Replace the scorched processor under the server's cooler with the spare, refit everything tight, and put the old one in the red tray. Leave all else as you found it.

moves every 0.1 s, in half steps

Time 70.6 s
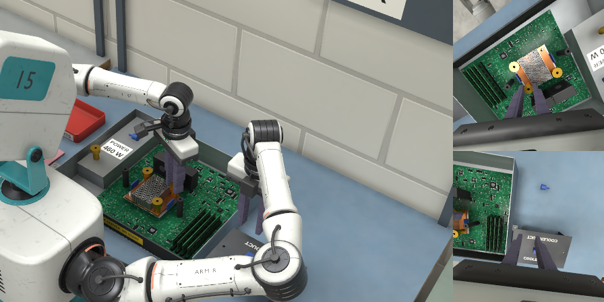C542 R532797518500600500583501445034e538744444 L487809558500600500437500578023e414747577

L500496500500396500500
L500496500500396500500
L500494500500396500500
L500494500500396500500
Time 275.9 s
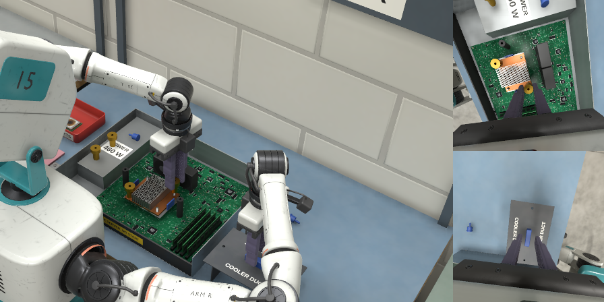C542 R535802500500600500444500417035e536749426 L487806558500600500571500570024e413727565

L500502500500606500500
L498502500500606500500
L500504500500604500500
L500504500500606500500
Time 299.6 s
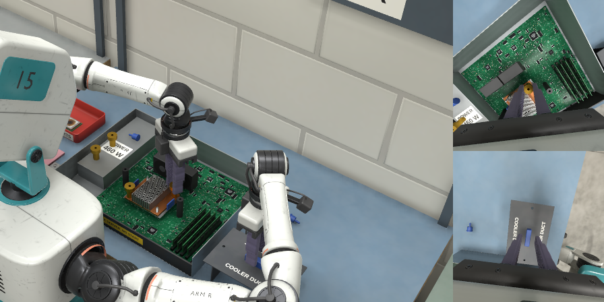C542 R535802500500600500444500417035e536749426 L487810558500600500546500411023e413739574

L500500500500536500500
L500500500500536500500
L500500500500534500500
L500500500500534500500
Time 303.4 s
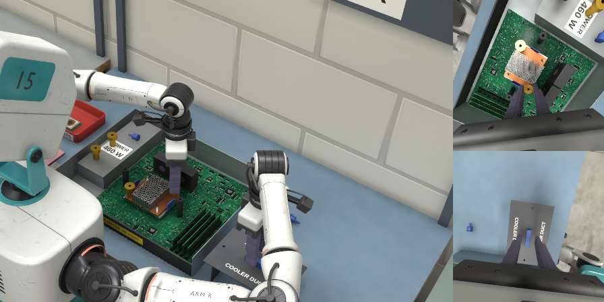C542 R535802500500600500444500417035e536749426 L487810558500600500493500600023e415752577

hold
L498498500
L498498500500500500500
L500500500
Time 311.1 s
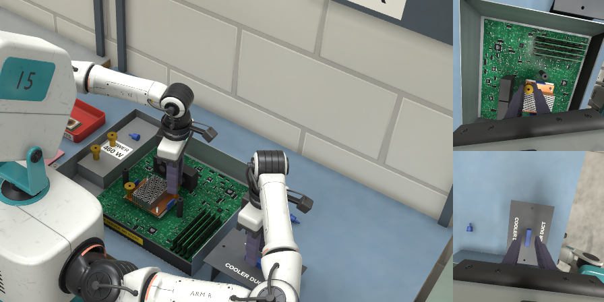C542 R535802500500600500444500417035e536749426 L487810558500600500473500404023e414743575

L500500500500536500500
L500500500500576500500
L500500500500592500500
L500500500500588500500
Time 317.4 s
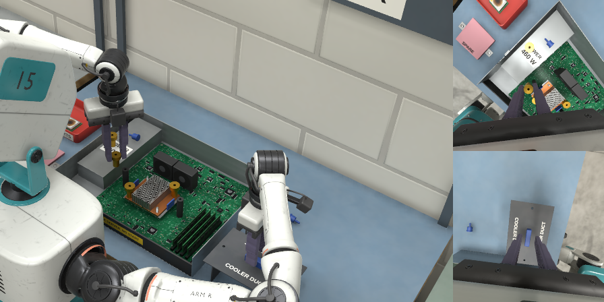C542 R535802500500600500444500417035e536749427 L452797567499600501592500539024e379723582

L568500437499482498500
L570500437499480498500
L570500437500480500500
L567502439500482500500
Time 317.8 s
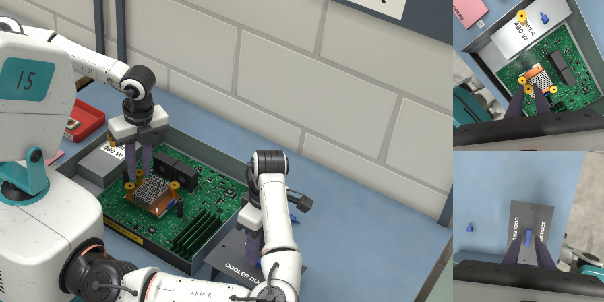C542 R535802500500600500444500417035e536749427 L468797553499600500585501552024e397721573

L558506445500482498500
L546510458500480498500
L526516478499480498500
L508520494499482498500
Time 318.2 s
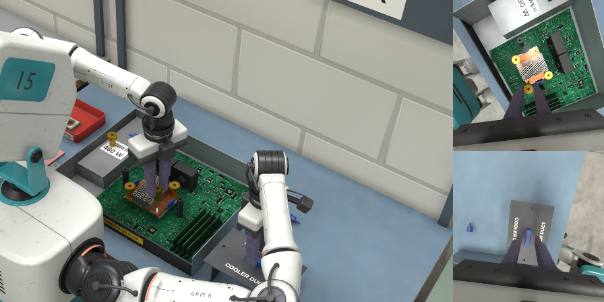C542 R535802500500600500444500417035e535749427 L478800544499600500576500564024e407721566

L498522500500482500500
L500520502500480500500
L500520500500480500500
L500518500500484500500
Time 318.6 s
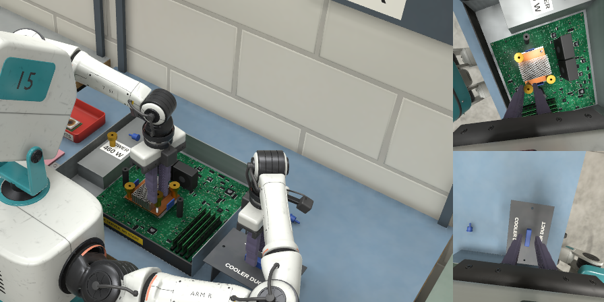C542 R535802500500600500444500417035e536749426 L478805544500600500566500575024e408722566

L500510500500490500500
hold
hold
L498498501
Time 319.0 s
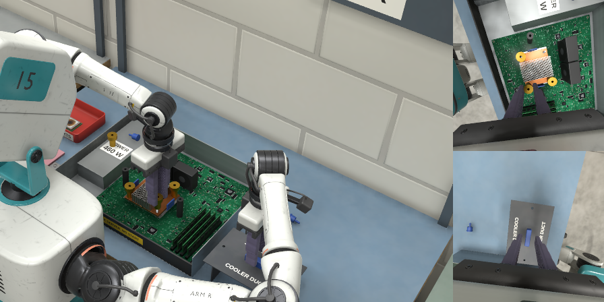C542 R535802500500600500444500417035e536749426 L478806543500600500562500578024e408722566

L498500501500508500500
L500502500500546500500
L500502500500586500500
L500502500500602500500
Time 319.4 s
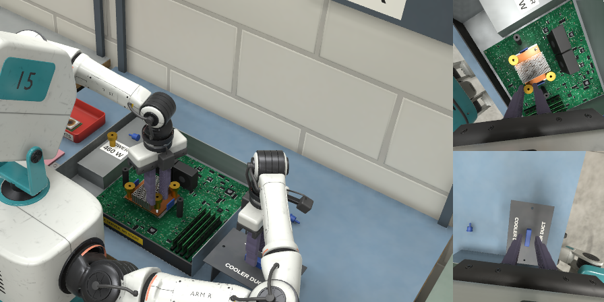C542 R535802500500600500444500417035e536749426 L477806544500600500585500552024e408725568

L500502500500604500500
L500502500500606500500
L500502500500606500500
L500504500500606500500
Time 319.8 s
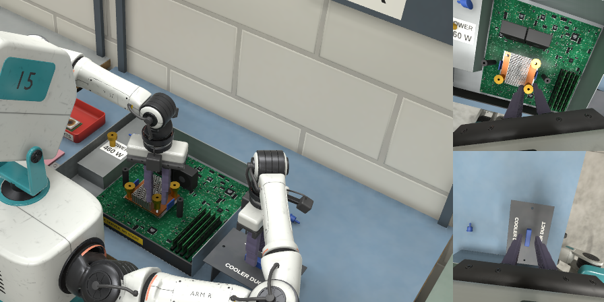C542 R535802500500600500444500417035e535749426 L477807544500600500597500474024e409731573

L500504500500606500500
L500504500500606500500e503520511
L500504500500606500500
L500504500500606500500
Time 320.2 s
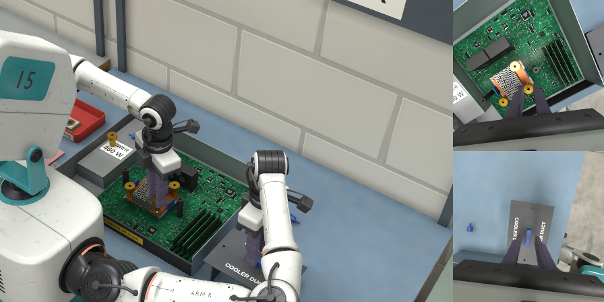C542 R535802500500600500444500417035e536748426 L477808544500600500547500412024e410736576

L502506500500606500500
L500504500500606500500
L500504500500606500500
L500502500500606500500
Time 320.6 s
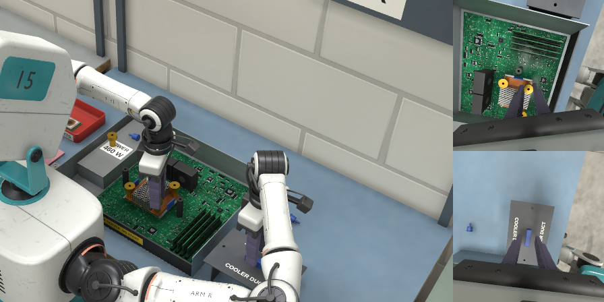C542 R535802500500600500444500417035e536749426 L478809543500600500468500405023e411742578

L500502500500606500500
L500502500500606500500
L500502500500606500500
L500502500500606500500
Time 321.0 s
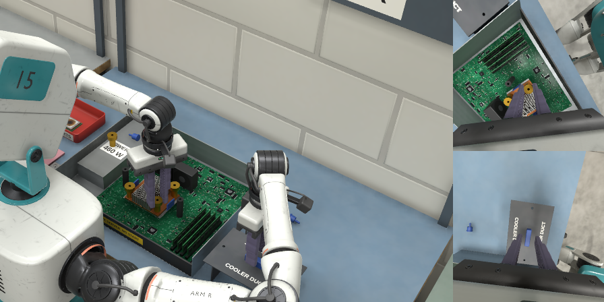C542 R535802500500600500444500417035e536749426 L478809543500600500409500459023e411746579

L500502500500606500500e504512501
L500502500500606500500
L500502500500606500500
L500502500500606500500
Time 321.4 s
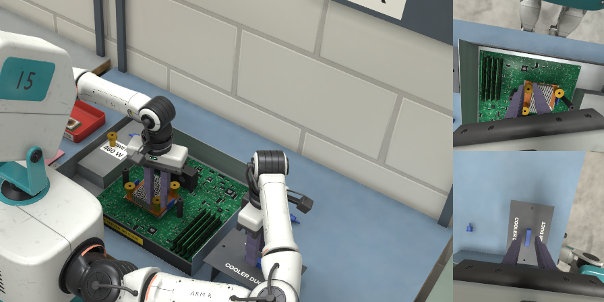C542 R535802500500600500444500417035e536749426 L478809543500600500408500538023e412749579

L500502500500606500500
L500502500500606500500
L500502500502606500500
L500502500502606500500
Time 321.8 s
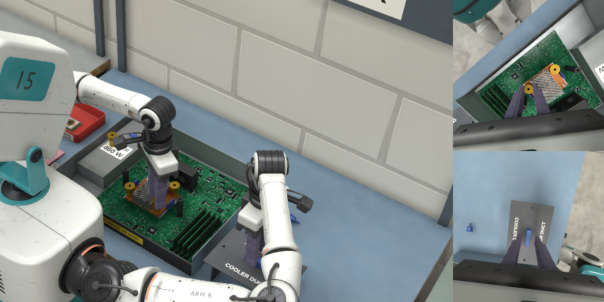C542 R535802500500600500444500417035e536749426 L478809543500600500464500593023e412752580

L500502502500600500500
L500502502500562500500
hold
hold
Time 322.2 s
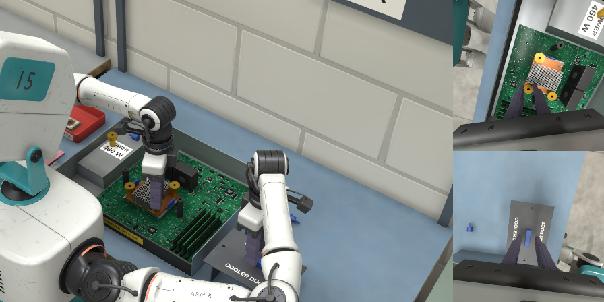C542 R535802500500600500444500417035e536749426 L478809544500600500511500599023e413754580

L500502500502500500500
hold
L500502500500502500511
hold
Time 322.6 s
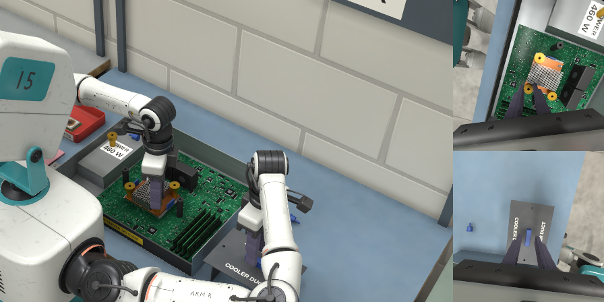C542 R535802500500600500444500417035e536749426 L478809544500600500512500599023e413754580

L500502500502492500500
L500500500500456500500
L500500500500416500500
L500500500500400500500e499484498
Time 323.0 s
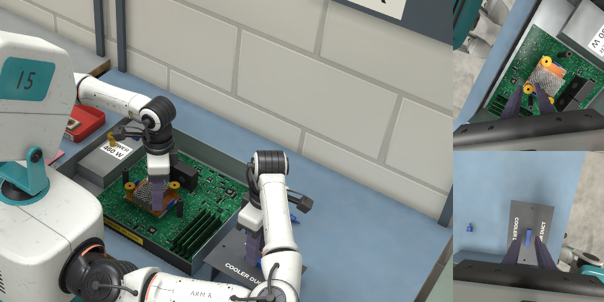C542 R535802500500600500444500417035e536749426 L477809544500600500479500598034e413753580

L500500500500398500500
L500500500500396500500
L500500500500396500500
L502498500500396500500
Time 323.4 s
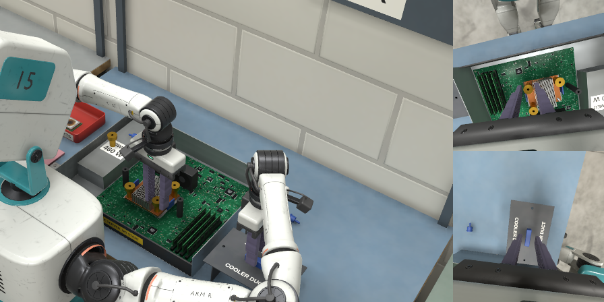C542 R535802500500600500444500417035e536749426 L477809544500600500415500553034e412750579

L502500500500396500500
L500500500500396500500
L500500500500396498500e494480499
L500500500500398498500
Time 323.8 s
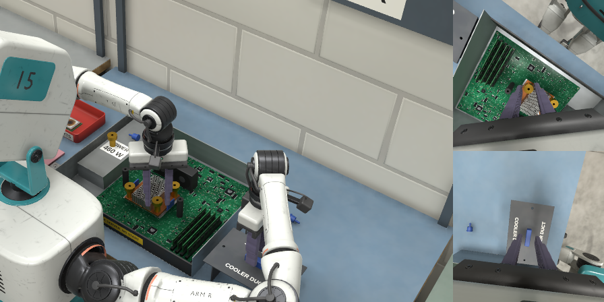C542 R535802500500600500444500417035e536749426 L478809544500600500403500476034e411747579

L498500500500398500500
L500500500500396500500
L500500498500396500500
L500500500500398498500
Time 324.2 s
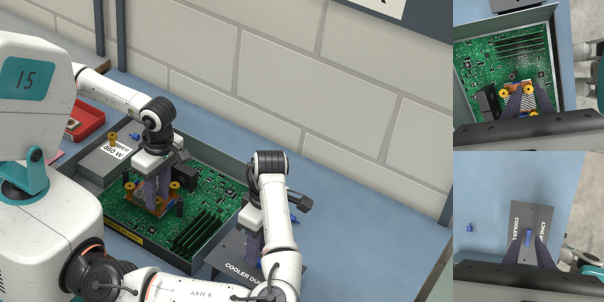C542 R535802500500600500444500417035e536749426 L478809544500600500449500414034e411743578

L500500500500398498500e493476494
L500500500498396500500
L500498500498396500500
L500500500500396500500
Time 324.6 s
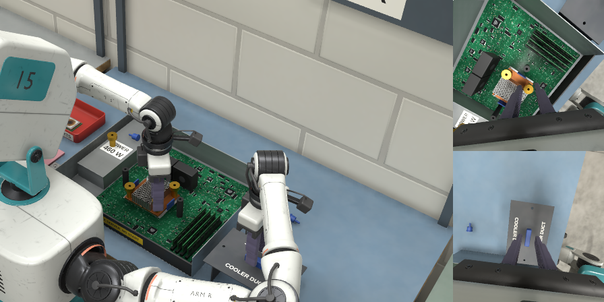C542 R535802500500600500444500417035e536749426 L478809544500600500526500403034e410738577

L500500500500396500500
L500500500500398500500
L500500500500398500500
L500500500500396500500
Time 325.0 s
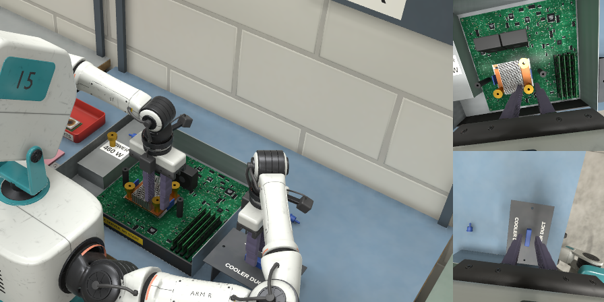C542 R535802500500600500444500417035e536749426 L478809544500600500587500451034e409734574

L500500500500396500500e499470481
L500500500500398500500
L500498500500398500500
L500500500500396500500
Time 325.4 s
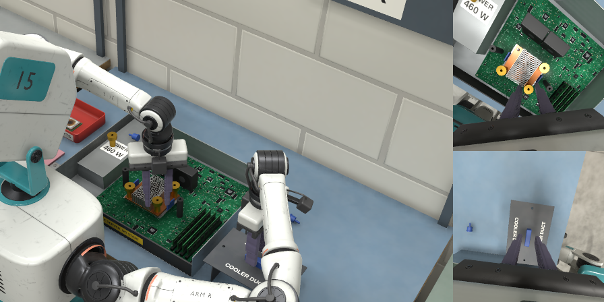C542 R535802500500600500444500417035e536749426 L478809544500600500596500528034e409728571

L500500500500404500500
L500500500500442500500
L500500500500480500500
hold
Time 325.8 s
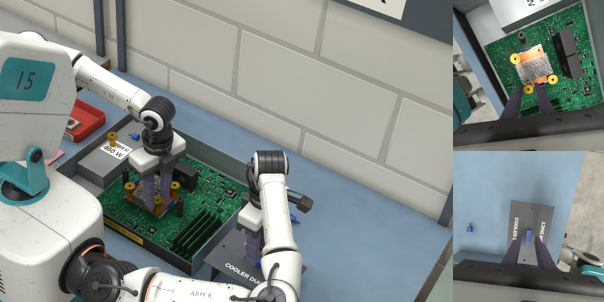C542 R535802500500600500444500417035e536749426 L478809544500600500573500568034e408724568

hold
L500500500500502500466
hold
hold
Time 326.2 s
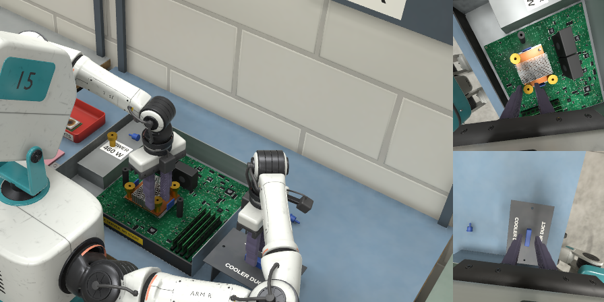C542 R535802500500600500444500417035e536749426 L478809544500600500574500568024e408724568

L500500500
L500500500500506500500
L500500500500544500500
L500500500500584500500
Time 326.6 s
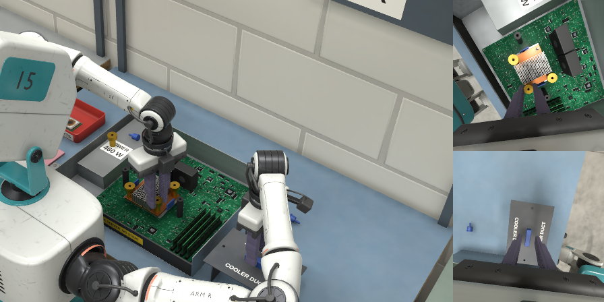C542 R535802500500600500444500417035e536749426 L478809544500600500583500556023e409726569

L500500500500600500500
L500500500500604500500
L500500500500604500500
L500500500500604500500
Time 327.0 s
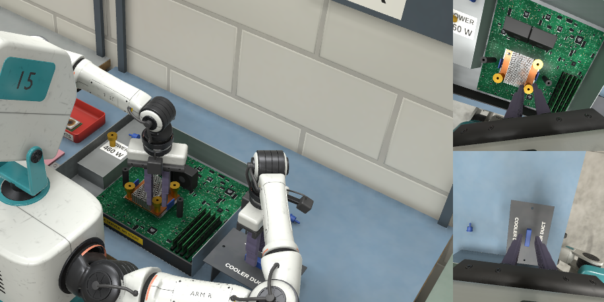C542 R535802500500600500444500417035e536749426 L478809544500600500598500481023e409731573

L500500500500604500500
L500500500500604500500
L500500500500604500500
L500500500500604500500
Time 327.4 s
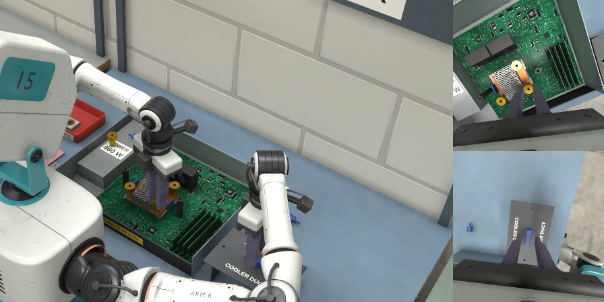C542 R535802500500600500444500417035e536749426 L478809544500600500555500416023e410737576

L500500500500604500500
L500500500500604500500
L500500500500604500500e505514503
L500500500500604500500
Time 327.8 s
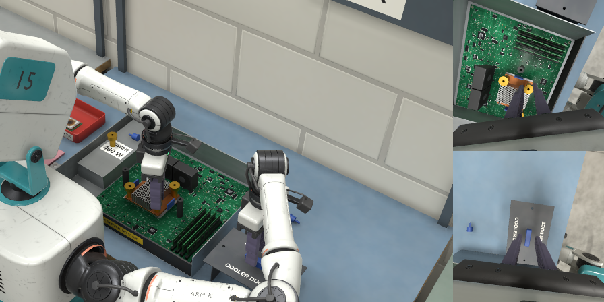C542 R535802500500600500444500417035e536749426 L478809543500600500478500402023e410742578

L500500500500604500500
L500500500502604500500
L500500500502604500500
L500500500500604500500
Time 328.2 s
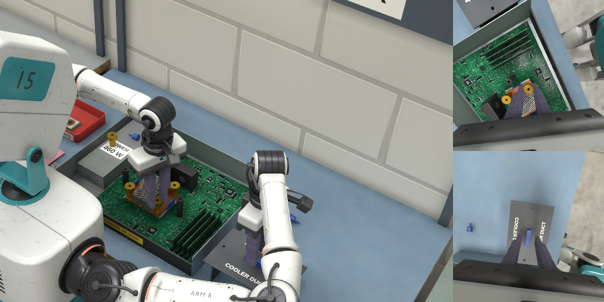C542 R535802500500600500444500417035e536749426 L478809543500600500415500448023e411746579

L500500500500604500500
L500500500500604500500
L500500500500604500500
L500500500500604500500
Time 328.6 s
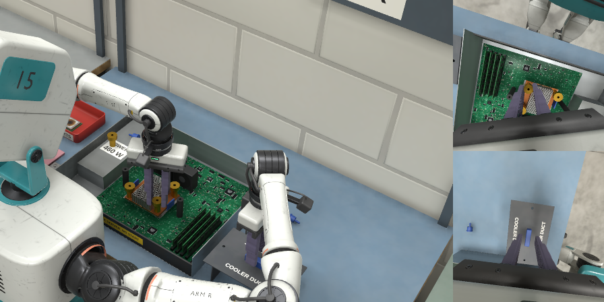C542 R535802500500600500444500417035e536749426 L478809543500600500403500525023e412749579

L500500500500604500500
L500500500500606500500
L500500500502606500500
L500500500502604500500
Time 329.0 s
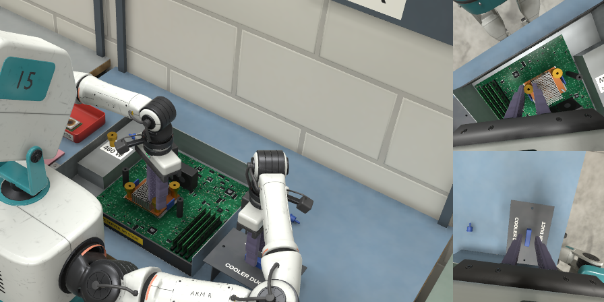C542 R535802500500600500444500417035e536749426 L478809543500600500451500587023e413752580

L500500500500604500500
L500502500500596500500
L500500500500560500500
hold
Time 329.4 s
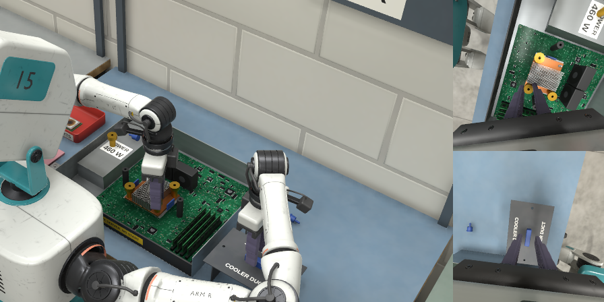C542 R535802500500600500444500417035e536749426 L478809543500600500514500599023e413755580

hold
hold
L500500500500500500511
hold
hold
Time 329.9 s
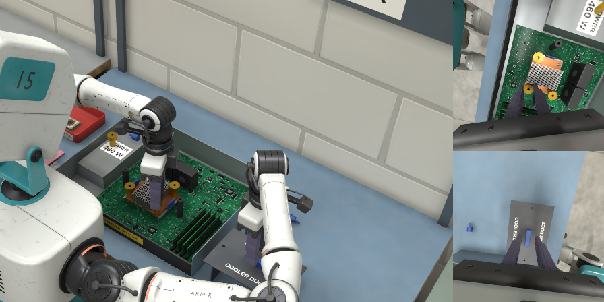C542 R535802500500600500444500417035e536749426 L478809543500600500516500599034e413755580

hold
hold
hold
L500500500500476500500e498492500
L500500500500434500500
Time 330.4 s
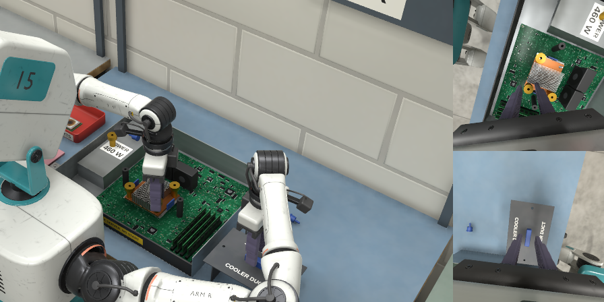C542 R535802500500600500444500417035e536749426 L478809544500600500501500600034e413754580

L500500500500406500500
L500500500500396500500
L500500500500396500500
L500500500500396500500
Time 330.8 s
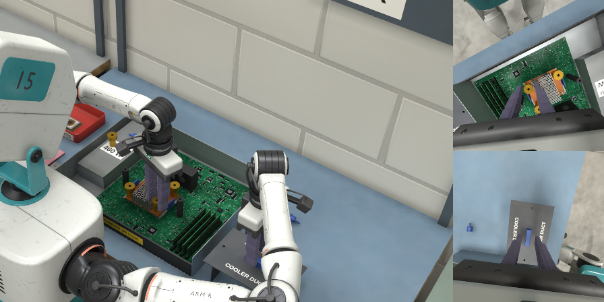C542 R535802500500600500444500417035e536749426 L478809543500600500430500571034e412752579

L500500500500396500500
L500500500500396500500
L500500500500396500500e494482499
L500500500498396500500
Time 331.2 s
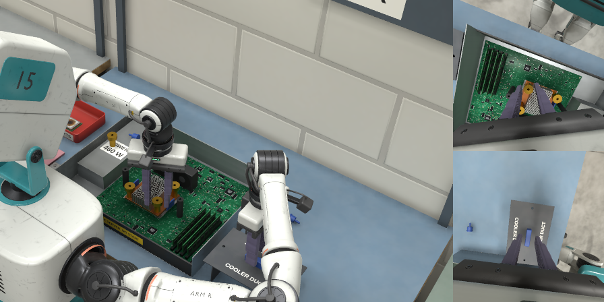C542 R535802500500600500444500417035e536749426 L478809543500600500400500499034e412748579

L500500500500396498500
L500500500500396500500
L500500498500396500500
L500500500500396500500
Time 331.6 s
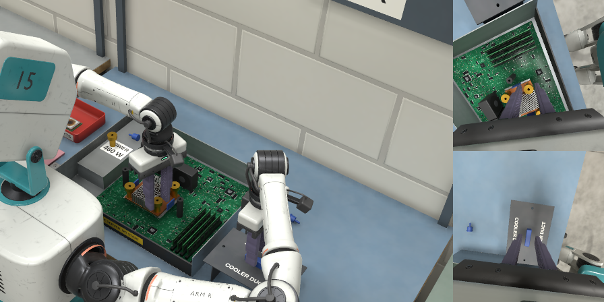C542 R535802500500600500444500417035e536749426 L478809543500600500431500427034e411745578

L500500500500396500500
L500500500500396498500e495476495
L500500500500396498500
L500500500500396500500
